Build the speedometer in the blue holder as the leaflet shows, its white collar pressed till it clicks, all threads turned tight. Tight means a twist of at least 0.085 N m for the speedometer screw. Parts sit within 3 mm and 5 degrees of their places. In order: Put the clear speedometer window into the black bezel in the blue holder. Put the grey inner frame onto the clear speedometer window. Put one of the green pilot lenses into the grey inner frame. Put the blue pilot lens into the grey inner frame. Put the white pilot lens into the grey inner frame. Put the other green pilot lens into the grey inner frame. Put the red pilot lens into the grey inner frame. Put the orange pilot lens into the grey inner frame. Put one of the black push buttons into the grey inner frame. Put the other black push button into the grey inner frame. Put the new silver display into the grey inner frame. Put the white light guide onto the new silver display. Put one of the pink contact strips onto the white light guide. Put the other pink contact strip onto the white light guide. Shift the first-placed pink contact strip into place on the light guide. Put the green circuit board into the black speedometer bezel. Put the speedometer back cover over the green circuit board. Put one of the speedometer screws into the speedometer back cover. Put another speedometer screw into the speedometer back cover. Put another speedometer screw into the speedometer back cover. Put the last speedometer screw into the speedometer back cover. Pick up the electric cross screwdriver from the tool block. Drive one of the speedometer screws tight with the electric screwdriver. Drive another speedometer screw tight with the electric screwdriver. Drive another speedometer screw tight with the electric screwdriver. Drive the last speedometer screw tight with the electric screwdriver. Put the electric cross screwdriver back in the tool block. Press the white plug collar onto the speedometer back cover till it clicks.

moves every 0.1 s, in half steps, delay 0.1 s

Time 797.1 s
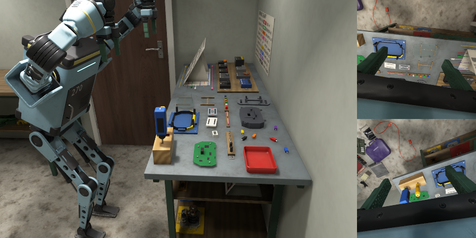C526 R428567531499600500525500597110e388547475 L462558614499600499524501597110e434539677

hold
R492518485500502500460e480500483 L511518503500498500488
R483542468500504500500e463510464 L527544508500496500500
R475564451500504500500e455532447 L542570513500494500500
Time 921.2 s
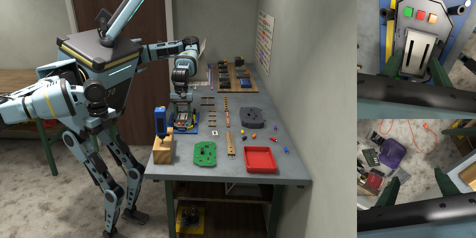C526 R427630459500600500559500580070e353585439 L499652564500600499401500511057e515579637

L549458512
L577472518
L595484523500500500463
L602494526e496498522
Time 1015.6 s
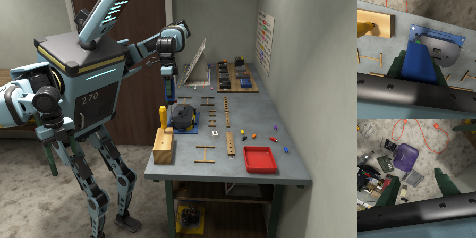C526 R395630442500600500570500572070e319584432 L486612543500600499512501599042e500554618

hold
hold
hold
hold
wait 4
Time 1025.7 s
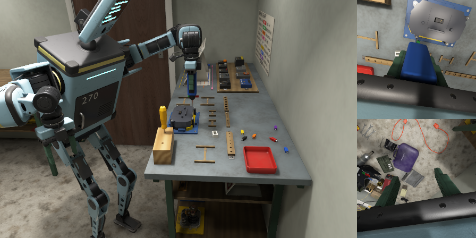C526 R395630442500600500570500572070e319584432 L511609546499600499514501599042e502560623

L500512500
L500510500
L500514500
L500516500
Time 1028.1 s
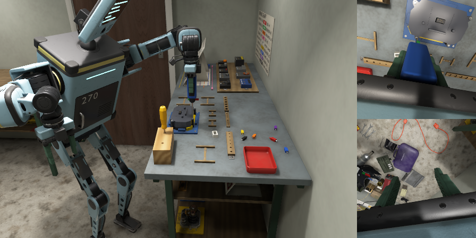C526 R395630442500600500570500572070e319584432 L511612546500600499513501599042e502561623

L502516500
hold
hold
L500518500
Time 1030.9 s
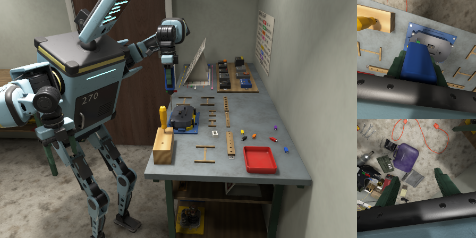C526 R395630442500600500570500572070e319584432 L483601546500600499507501600042e499552622

L403500460
L413500445
L422500431e476472405
L431498420e468474400
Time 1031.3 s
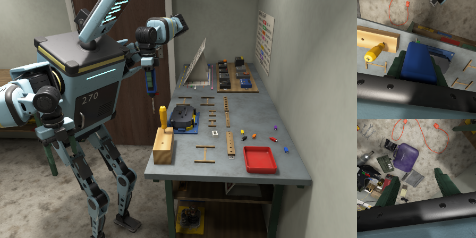C526 R395630442500600500570500572070e319584432 L463601538500600499507501600042e496546608

L441498413500500500500e464482400
L446498409e462492400
L452498407e458496404
L458500404e454500411
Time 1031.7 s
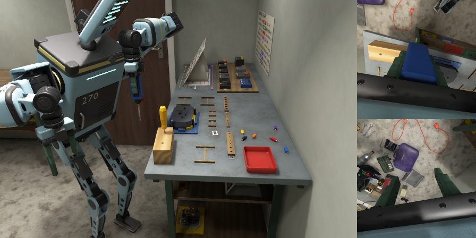C526 R395630442500600500570500572070e319584432 L449601520499600500507500600042e488542586

L478502405e457510418
L505500410500500500500e466518432
L539500423e481522453
L566502440e494524472
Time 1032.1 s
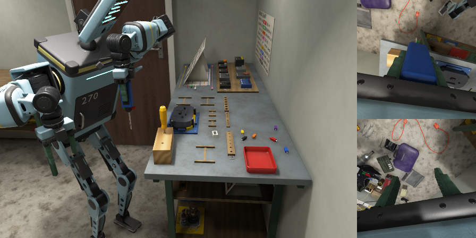C526 R395630442500600500570500572070e319583432 L445601498499600501507499600042e478545566

L590504458e507526488
L600504470e514526495
L601506476e514524495
L595512478500500500500e509526491
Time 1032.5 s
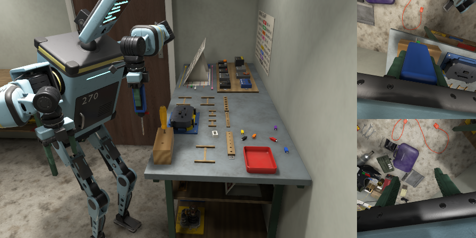C526 R395630442500600500570500572070e319584432 L461602490499600500507500600042e480549564

L573516484e505522490
L545518489
L522510497
hold
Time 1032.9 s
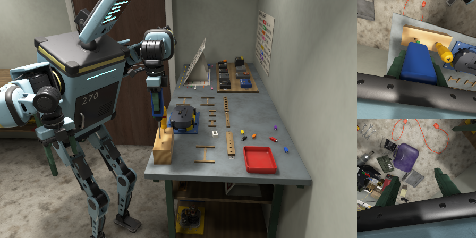C526 R395630442500600500570500572070e319584432 L477606486499600500507500600042e481554563

L500498500
hold
L500500500
L500508500500498500500
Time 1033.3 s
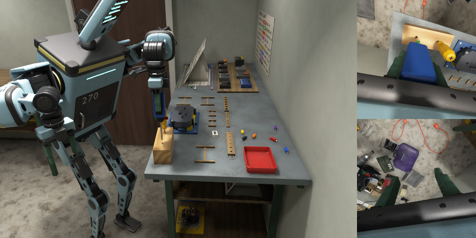C526 R395630442500600500570500572070e319584432 L477606486499600500507500600042e482555563

L500516500500496500500
L500518502
L500516502
L500522500
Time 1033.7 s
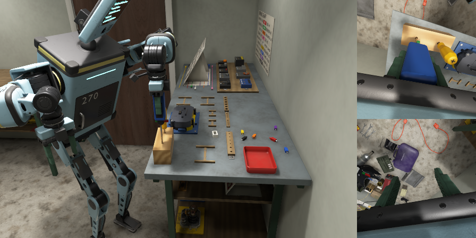C526 R395630442500600500570500572070e319584432 L477610486499600500505500600042e482556563

L500528500
L500534500
L500534500
L500536500
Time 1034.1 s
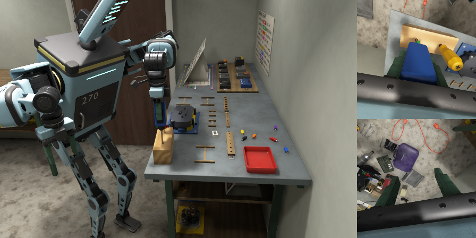C526 R395630442500600500570500572070e319584432 L478616486499600500505500600042e484559563

L500536500
L500532500
L498526500
L498514500
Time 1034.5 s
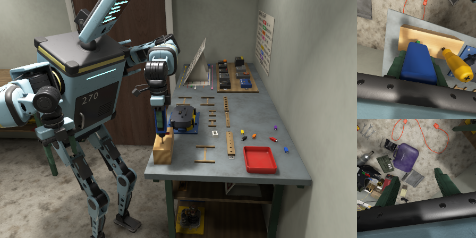C526 R395630442500600500570500572070e319584432 L478624486499600500505500600042e485563562

hold
hold
L500500500498500500516
hold
hold
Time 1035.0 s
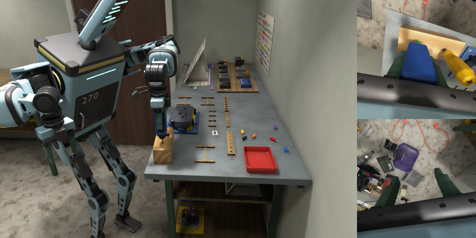C526 R395630442500600500570500572070e319584432 L477626486499600500505500600046e485564562

hold
L500496500
L500474500
L500444500
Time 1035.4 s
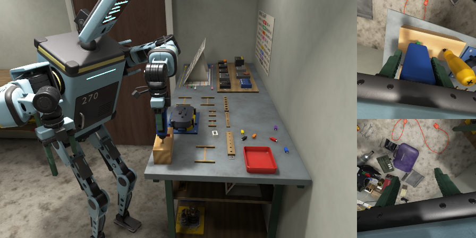C526 R395630442500600500570500572070e319584432 L478625486499600499505501600058e485564563

L500416500
L500400502e480452503
L504402504e478452503
L513420509502500500496
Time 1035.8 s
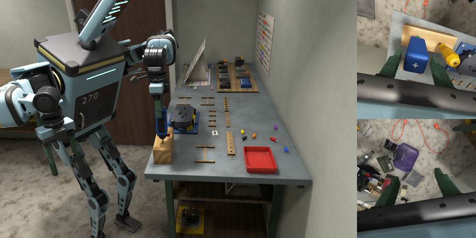C526 R395630442500600500570500572070e319584432 L478609486499600499505501600058e483556563

L536462526
L559500541500498500500
L575530552
L584540557
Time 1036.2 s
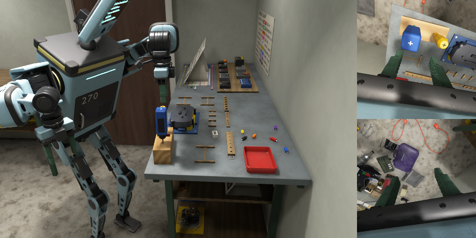C526 R395630442500600500570500572070e319584432 L485599491499600500505500600054e484552568

L584544559500498500500
L582546557e537520554
L582546557
L584546557500498500500
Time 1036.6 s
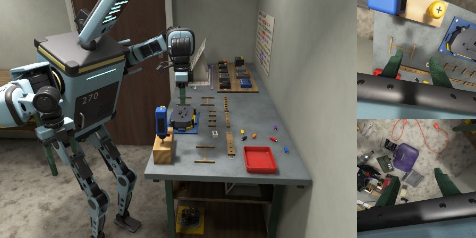C526 R395630442500600500570500572070e319584432 L503609503499600500504500600054e494557580

L582546557
L582548557
L580552555500498500500
L575558554
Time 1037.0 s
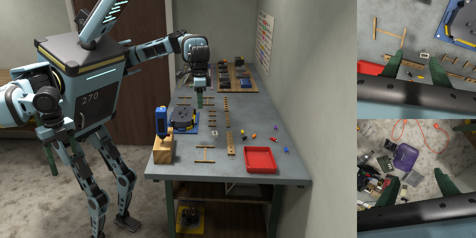C526 R395630442500600500570500572070e319584432 L521619516499600499503501600054e500563590

L565570546
L552584535500498498500e511536517
L533596520
L517596509
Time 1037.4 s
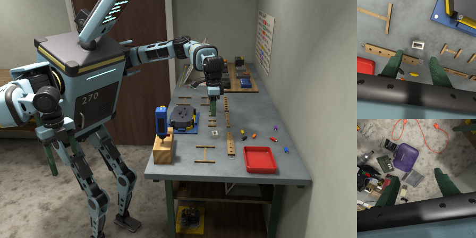C526 R395630442500600500570500572070e319584432 L535634526499600499501501600054e503572596

L506580504
L502556502
L498528500
L498510498
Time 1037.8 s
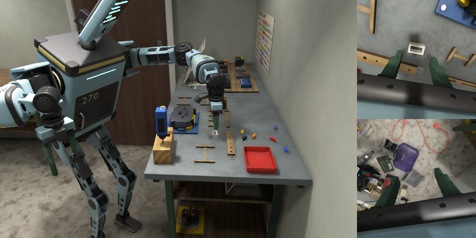C526 R395630442500600500570500572070e319584432 L537651527500600500501500600054e504580596

hold
L500500500
L500502500
L500522500500496500500
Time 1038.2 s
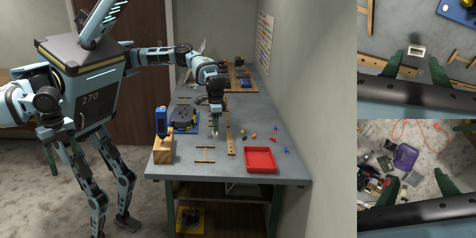C526 R395630442500600500570500572070e319584432 L537653527500600500501500600054e504581595

L502542500500494502500
L502548500
L502542500
L500524500
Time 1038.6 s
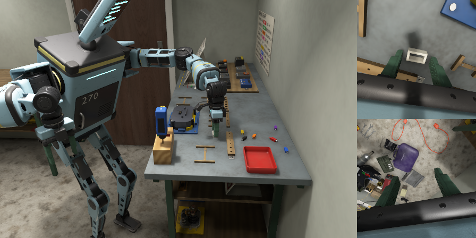C526 R395630442500600500570500572070e319584432 L537662527499600500498500600054e504586594

L500508500
hold
L500500500500500500460
L500500500500500500460
L500500500500500500460
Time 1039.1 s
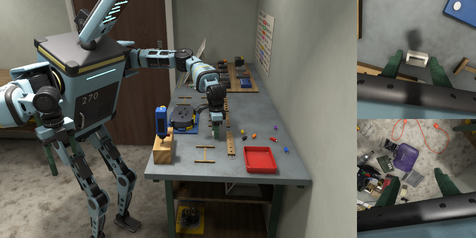C526 R395630442500600500570500572070e319584432 L537663527499600500498500600050e504587594

L500500500500500500462
hold
hold
L500476500
L500450500
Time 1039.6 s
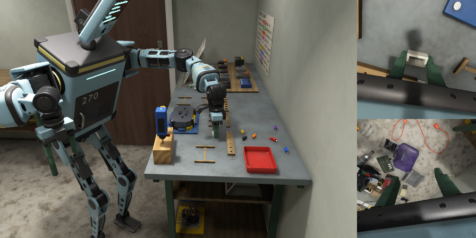C526 R395630442500600500570500572070e319584432 L537663527499600500498500600037e504587594

L500422500
L496410502e499448510
L492414506
L481432515502502500500
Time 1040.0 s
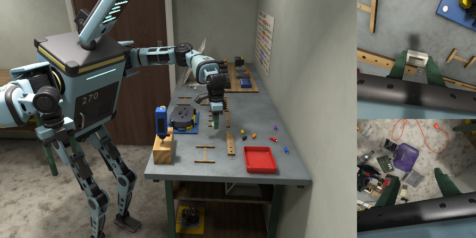C526 R395630442500600500570500572070e319584432 L537648527499600499498501600037e504579596

L460456536502504500500
L439472556500506500500
L428488567500506500500
L422496567500506500500e499482584
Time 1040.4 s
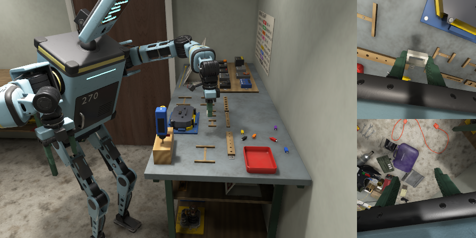C526 R395630442500600500570500572070e319584432 L527637536500600500502500600037e505570612

L422500567500508502500e491488581
L422500567500508502500e491492575
L422504569500506502500
L424508567500506500500
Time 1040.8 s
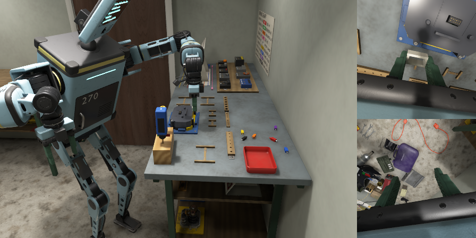C526 R395630442500600500570500572070e319584432 L512636549500600499506501600037e504568625

L432520560500506500500
L441528550502506500500
L464536530502504502500
L487536513
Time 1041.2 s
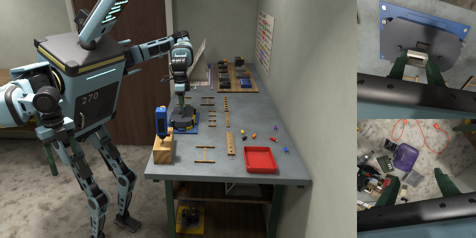C526 R395630442500600500570500572070e319584432 L497640562501600499511501599037e501571638

L498524502e502506500
Le502498498
hold
hold
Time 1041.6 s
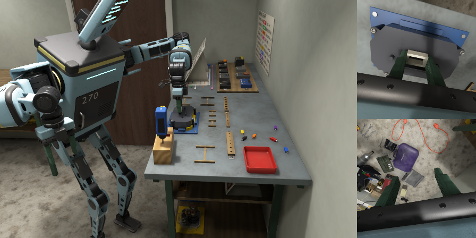C526 R395630442500600500570500572070e319583432 L496645563500600500512500599037e501573638

L502500500500502500500
L504502502500504502500
L502504504
L500506502
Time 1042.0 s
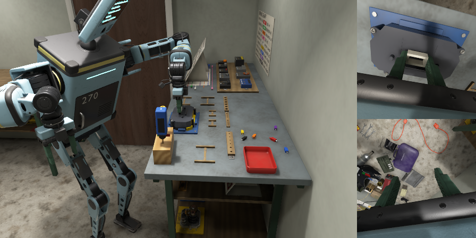C526 R395630442500600500570500572070e319583432 L496645563499600500513500599037e501573639

L500510500
L500510500
L500510500
L500510500
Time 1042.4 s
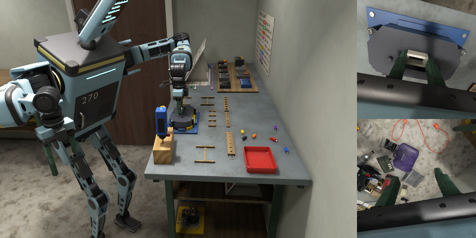C526 R395630442500600500570500572070e319583432 L496647564499600500513500599037e502574639

L500508500
L500504500
hold
hold
L500504500
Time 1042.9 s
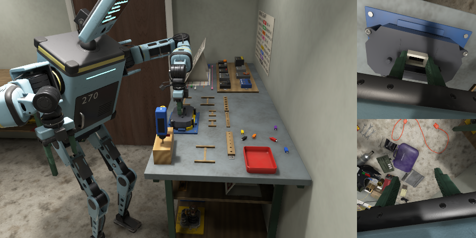C526 R395630442500600500570500572070e319583432 L496648564499600500513500599037e502574639

L500508500
L500512500
L500514500
L500518500
L500522500
L500524500
